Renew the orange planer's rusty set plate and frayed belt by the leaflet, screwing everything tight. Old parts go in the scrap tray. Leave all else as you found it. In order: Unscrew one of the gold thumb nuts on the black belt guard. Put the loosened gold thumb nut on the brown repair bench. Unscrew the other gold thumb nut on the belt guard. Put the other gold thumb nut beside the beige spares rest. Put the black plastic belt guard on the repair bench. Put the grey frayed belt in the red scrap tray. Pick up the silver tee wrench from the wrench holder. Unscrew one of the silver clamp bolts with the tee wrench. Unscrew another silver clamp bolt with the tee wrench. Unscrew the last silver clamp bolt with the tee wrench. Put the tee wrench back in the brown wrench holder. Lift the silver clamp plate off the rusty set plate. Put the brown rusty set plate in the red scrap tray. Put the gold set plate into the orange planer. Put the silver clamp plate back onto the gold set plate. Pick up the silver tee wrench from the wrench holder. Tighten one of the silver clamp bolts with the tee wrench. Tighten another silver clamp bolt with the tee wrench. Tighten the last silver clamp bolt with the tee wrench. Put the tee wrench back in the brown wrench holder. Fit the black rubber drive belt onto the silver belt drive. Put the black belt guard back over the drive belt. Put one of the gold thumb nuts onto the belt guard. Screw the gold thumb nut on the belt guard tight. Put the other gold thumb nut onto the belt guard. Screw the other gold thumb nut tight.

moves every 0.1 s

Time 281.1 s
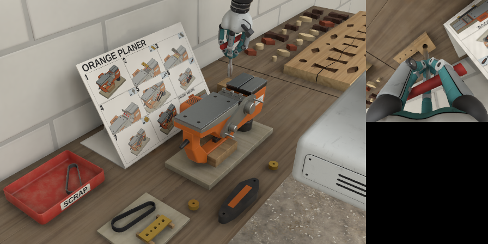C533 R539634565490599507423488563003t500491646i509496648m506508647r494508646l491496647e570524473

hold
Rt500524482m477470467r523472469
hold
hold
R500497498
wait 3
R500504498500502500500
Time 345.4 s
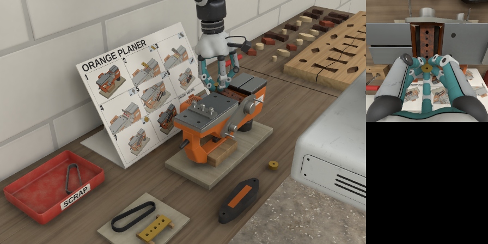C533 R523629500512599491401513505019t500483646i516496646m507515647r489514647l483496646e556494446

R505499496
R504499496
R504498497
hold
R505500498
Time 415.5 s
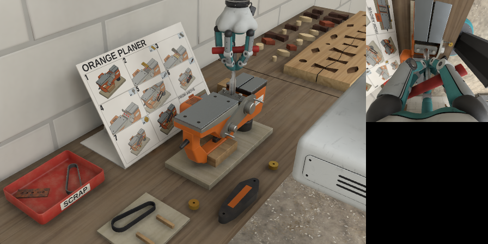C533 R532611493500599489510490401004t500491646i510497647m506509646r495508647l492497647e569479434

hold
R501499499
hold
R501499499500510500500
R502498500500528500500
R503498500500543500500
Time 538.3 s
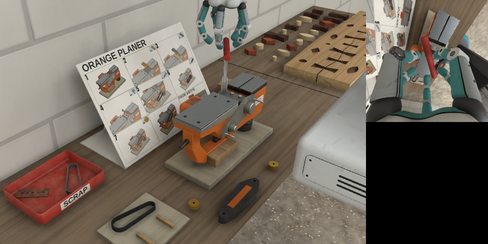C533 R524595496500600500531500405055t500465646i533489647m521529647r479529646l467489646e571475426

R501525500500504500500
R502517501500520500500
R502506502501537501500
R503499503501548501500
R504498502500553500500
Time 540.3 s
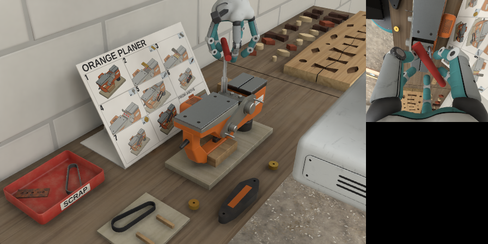C533 R529603496500600500498500600055t500464647i533489647m521529647r479529646l467489646e571476428

R499499497500552501500
R499499497500552501500
R498499497500553500500
R497500498500553500500
R497500499500553500500
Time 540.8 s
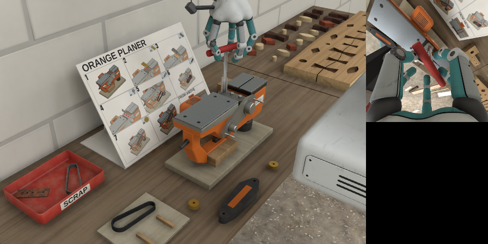C533 R528603494500600500576500566055t500464647i533489647m521529647r479529646l467489646e570476428

R497499499500552500500
R497499500500552500500
R497499501500553500500
R498499501500553500500
R498499502500550500500
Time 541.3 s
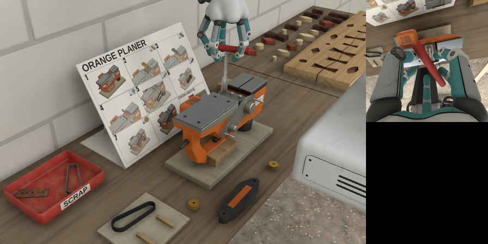C533 R525603495500600500594500465055t500464647i533489647m521529647r479529646l467489646e569477428

R499500502500545500500
R500500501500529500500
R501499500501512500500
hold
hold
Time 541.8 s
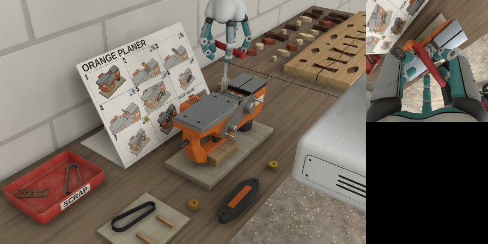C533 R525603496500600500569500428055t500464647i533489647m521529647r479529646l467489646e569477429

R501481500
R501465500500498500500
R502470499500489500500
R502487499499477500500
R501497501499463500500
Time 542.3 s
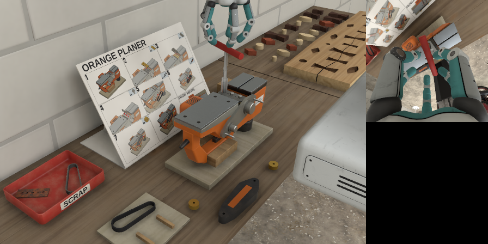C533 R525592495500600500581500441055t500464647i533489647m521529647r479529646l467489646e572474424

R502499501500453500500
R503499500500448500500
R503499500500447500500
R502499500500446500500
R502500501500446500500
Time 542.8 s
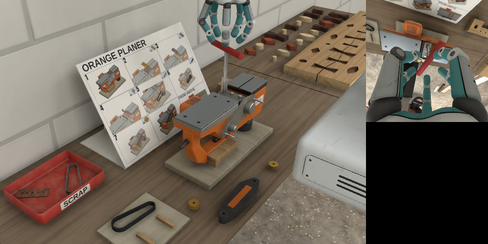C533 R526592496500600500595500530055t500464647i533489647m521529647r479529646l467489646e572474424

R502500501500447500500
R502499500500447500500
R502499500500447500500
R503499500500446500500
R503499500500446500500
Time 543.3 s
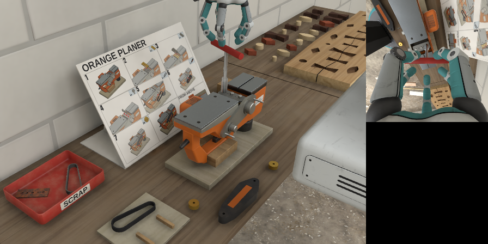C533 R526592496500600500528500596055t500464647i533489647m521529647r479529646l467489646e572474424

R502499500500447500500
R502499501500447500500
R502499501500447500500
R502500500500447500500
R502500500500446500500
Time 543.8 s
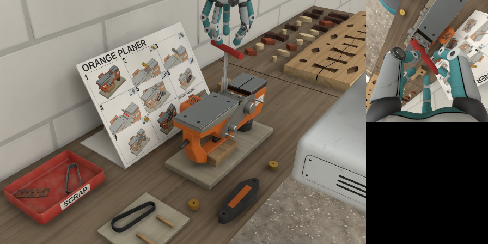C533 R527592497500600500443500582055t500464647i533489647m521529647r479529646l467489646e572474424

R503499500500446500500
R503499500500447500500
R502499500500447500500
R502499501500447500500
R502499501500446500500
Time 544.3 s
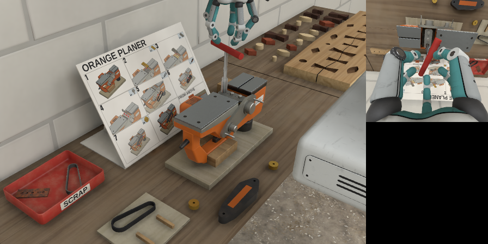C533 R527592497500600500401500487055t500464647i533489647m521529647r479529646l467489646e573474425

R503499500501446500500
R503499500501447500500
R502499500500447500500
R502500500500447500500
R502500500500447500500
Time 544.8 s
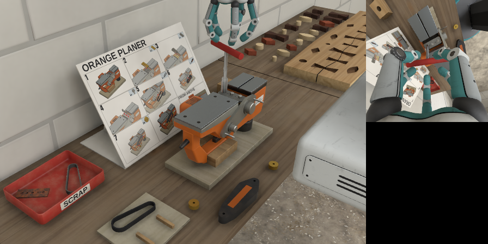C533 R528592498500600500447500415055t500464647i533489647m521529647r479529646l467489646e573474425

R503499500500446500500
R502499500500446500500
R502502500501457500500
R501510500501477500500
R501518500
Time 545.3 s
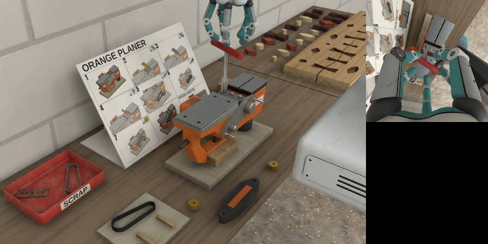C533 R529594498500600500533500406055t500464647i533489647m521529647r479529646l467489646e572475426

R501525500
R502523499500509500500
R503512497500527500500
R502502496500543501500
R502498495500550501500
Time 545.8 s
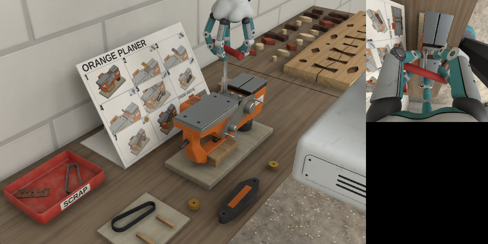C533 R529603497500600500499500400055t500464647i533489647m521529647r479529646l467489646e570477429

R501499495500552500500
R500499496500553500500
R499499496500554500500
R499499496500554500500
R498499497500553500500
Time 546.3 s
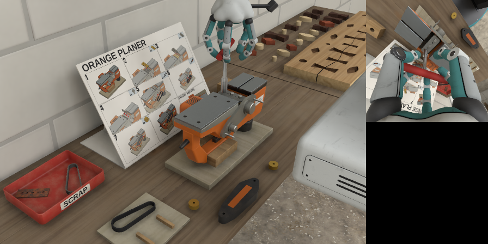C533 R528603495500600500416500445055t500464647i533489647m521529647r479529646l467489646e571476428

R498499498500553500500
R498499498500553500500
R497500498500553500500
R497500499500553500500
R497499500500553500500
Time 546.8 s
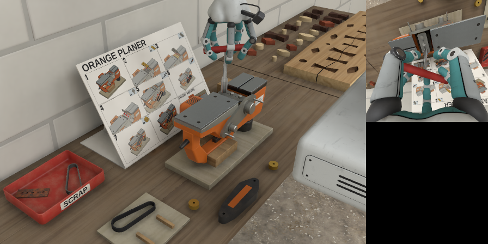C533 R527603494500600500408500539055t500464647i533489647m521529647r479529646l467489646e570476428

R497499501500554501500
R498499502500554501500
R498499503500553500500
R499500503500553500500
R499500503500553500500
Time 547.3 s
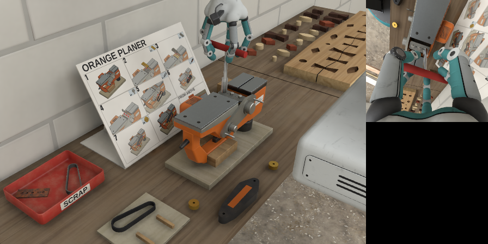C533 R525603496500600500482500598055t500464647i533489647m521529647r479529646l467489646e569477429

R500499503500553501500
R501499504500553501500
R502499504500554500500
R503499503500553500500
R503499502500553500500
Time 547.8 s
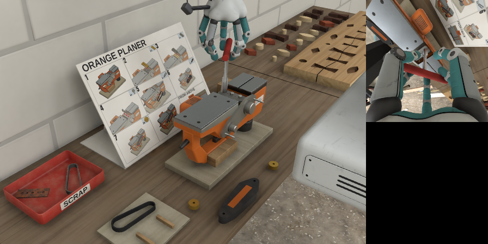C533 R525603498500600500572500570055t500464647i533489647m521529647r479529646l467489646e568478430

R504499502500553500500
R504499502500553500500
R505500502500553500500
R505500501500554500500
R505499500500553500500
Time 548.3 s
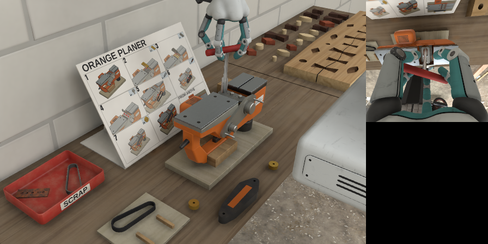C533 R527603499500600500598500478055t500464647i533489647m521529647r479529646l467489646e569478431

R505499498501550500500
R505499498501545500500
R503499498500528500500
hold
hold
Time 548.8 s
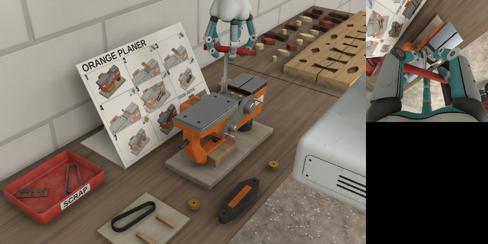C533 R528603498500600500566500425055t500464647i533489647m521529647r479529646l467489646e570477430

R501499500500500500500
hold
R501496499
R501481499
R501467499500498500500
R501472499500489500500
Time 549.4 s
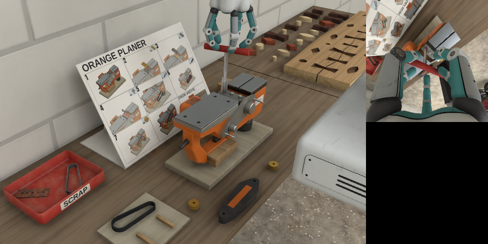C533 R528596498500600500567500426055t500464647i533489647m521529647r479529646l467489646e572475427

R501487499500478500500
R500496500501464500500
R500499499501452499500
R500499498501447499500
R500499498501447499500
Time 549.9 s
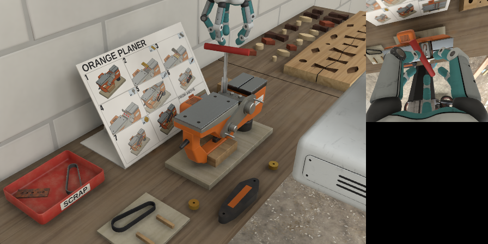C533 R528593498501600502599499486055t500464647i533489647m521529647r479529646l467489646e572474425

R501499499501447499500
R501500498500447498500
R501500498500447498500
R500499498500446498500
R500499498500446498500
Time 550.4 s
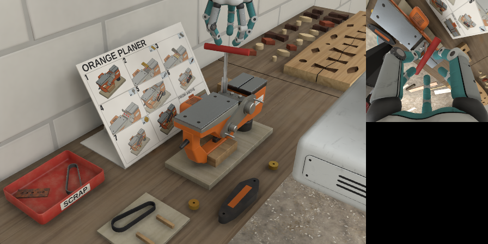C533 R527593497501600503566497575055t500464647i533489647m521529647r479529646l467489646e572474424

R500499498500447498500
R500499499500447498500
R500499499501447498500
R501499499501446497500
R501499498500446496500
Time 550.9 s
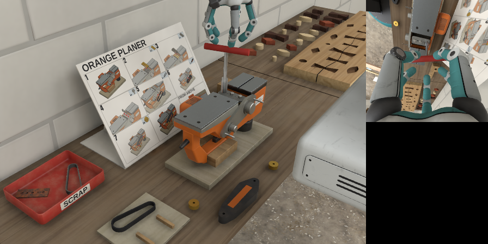C533 R527593497502600506473495596055t500464647i533489647m521529647r479529646l467489646e573473423

R500500498500445496500
R500500498500445496500
R501499498500446496500
R501499498499447496500
R500499499499447496500
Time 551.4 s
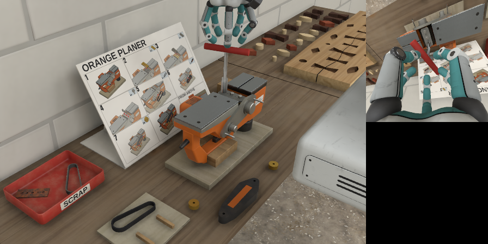C533 R527593496503600507404500529055t500464647i533489647m521529647r479529646l467489646e573473422

R500499499500447496500
R500499499500447495500
R501499498500446495500
R500500498499446495500
R500500498499445494500
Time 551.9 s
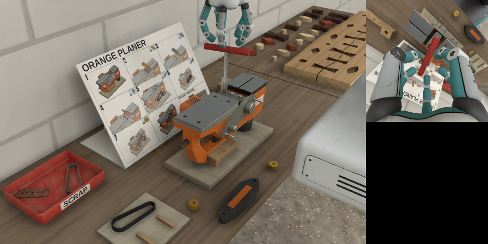C533 R526593496503600509424508436055t500464647i533489647m521529647r479529646l467489646e573473421

R501499498499444494500
R501499498499444494500
R501499498499445494500
R501500499499446494500
R501508500500463496500
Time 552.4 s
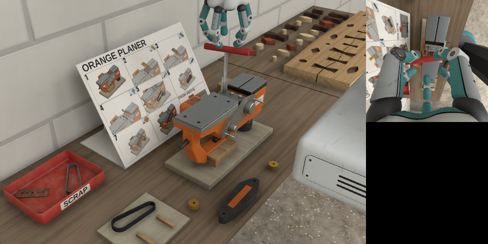C533 R526593495504599511517510402055t500464647i533489647m521529647r479529646l467489646e572473420

R502518501500485499500
R502528502500497500500
R503533503
R503531503
R503525501
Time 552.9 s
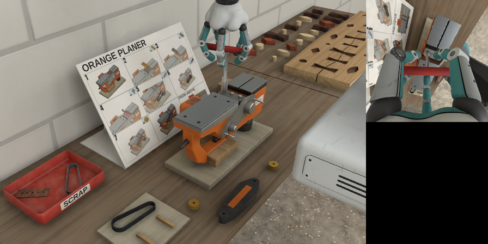C533 R526607496504599511530510405055t500464647i533489647m521529647r479529646l467489646e568477427

R503515499
R502505499
hold
hold
hold
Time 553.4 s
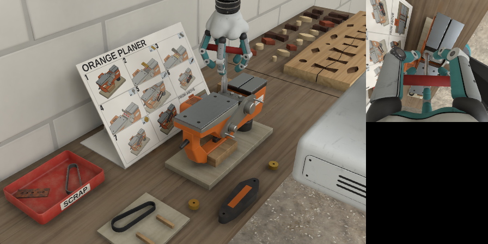C533 R527611496504599512530510405055t500464647i533489647m521529647r479529646l467489646e567478429

Rt500504499i498501500m499498500r501498500l502500500
Rt500506499i495501500m497496500r503496500l504501500
Rt500506500
Rt500504500i495501500m497496500r503496500l504501500
Rt500504500i495502500m497496500r503496500l504501500
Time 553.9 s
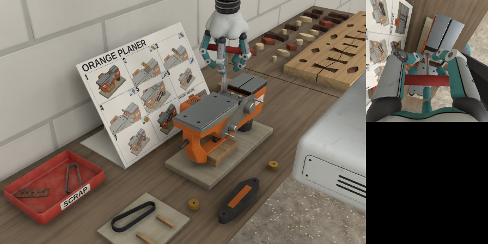C533 R527611496504599512530510405045t500471647i529490647m518525647r482525647l470490646e567478429

Rt500505500i495502500m497496500r503496500l504501500
Rt500505500i495502500m497496500r503496500l504502500
Rt500505500i495502500m497496500r503496500l504502500
Rt500505500i495502500m497496500r503496500l504502500
Rt500505500i495502500m497496500r503496500l504501500
